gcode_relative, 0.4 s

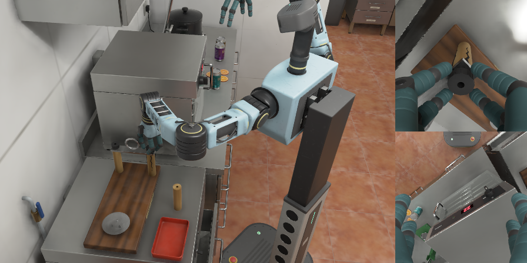R 349 -14 594, 0 0 -100, 0 100 0, 112, tips 19 -66 131, 19 66 131, -19 66 131, -19 -66 131. L 395 425 182, 6 4 -100, -98 17 -5, 20, tips 18 18 131, 19 -18 131, -19 -18 131, -19 18 131. Base. Camera -480 1130 1178, 51 -58 -64, -74 -67 1

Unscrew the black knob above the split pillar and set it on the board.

T2 G91 G1 X-0.5 Y0.1 Z0.6 A-0.1 B0.1 C2.8 S8.9
T2 M100 (thumb) 0.1 -7.4 0.2
T2 M100 (index) 0.0 6.6 0.1
T2 M100 (middle) 0.0 6.6 0.0
T2 M100 (ring) 0.0 -7.6 0.0
